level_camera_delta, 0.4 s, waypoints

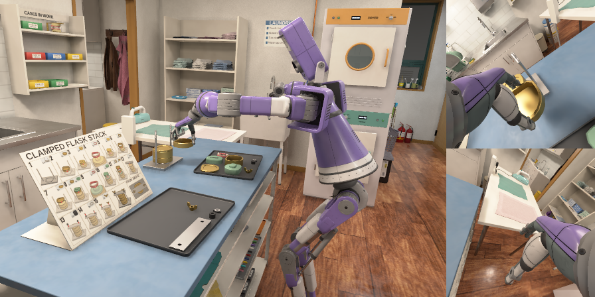R 280 367 2076, -2 100 -1, -68 -1 73, 96, tips 15 -9 124, 24 103 125, 6 103 125, -10 40 66. L -177 409 1520, 0 100 0, 94 0 -34, 84, tips 17 2 124, 23 -97 126, 6 -97 125, -10 -43 56. Base. Camera 536, 1 28 96, 100 -4 0

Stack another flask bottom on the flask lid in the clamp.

R500501500500500500500t500500500i500500500m500500500r500500500 L410502504500497500486t500464498i499515501m500519498r500501500 B500500500
